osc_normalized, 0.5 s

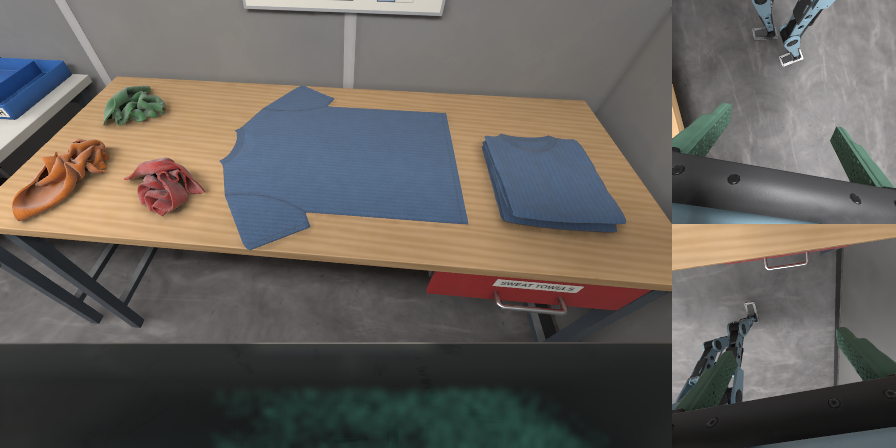R 319 -454 1180, 0 0 -100, 0 -100 0, 110. L 245 464 1093, -18 -33 -93, -87 50 0, 110. Base. Head 0 52. Camera 90 0 1431, 62 0 -79, 0 -100 0

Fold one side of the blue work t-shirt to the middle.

[0.000, 0.000, 0.000, 0.000, 0.000, 0.000, -1.00, 0.000, 0.000, 0.000, 0.000, 0.000, 0.000, -1.00, 0.911, -0.055, -0.070, 0.000, 0.000]
